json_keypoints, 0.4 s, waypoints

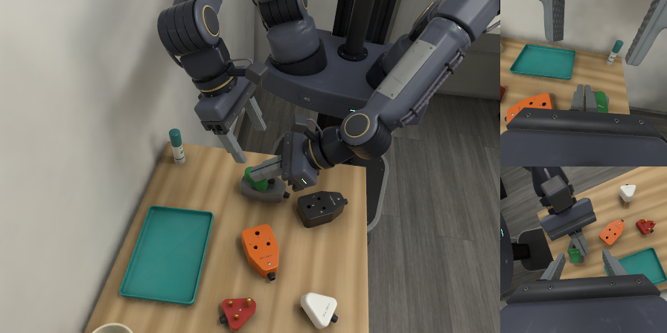R 574 -100 206, -4 40 -91, 99 -8 -8, 72. L 567 -85 112, 18 -79 -59, -97 -25 4, 3. Camera 1038 76 708, -61 -23 -76, -35 94 0
{"right": {"points": [577.8, -148.2, 315.5, 527.9, -95.9, 209.2, 619.3, -103.6, 202.3]}, "left": {"points": [545.9, 9.8, 182.9, 556.2, -87.6, 112.8, 578.0, -82.1, 111.9]}}

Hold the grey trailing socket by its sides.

{"right": {"points": [578.8, -154.4, 321.5, 528.1, -102.4, 215.4, 619.5, -109.7, 208.1]}, "left": {"points": [543.7, 15.3, 180.9, 531.1, -84.6, 109.2, 589.9, -72.8, 107.5]}}
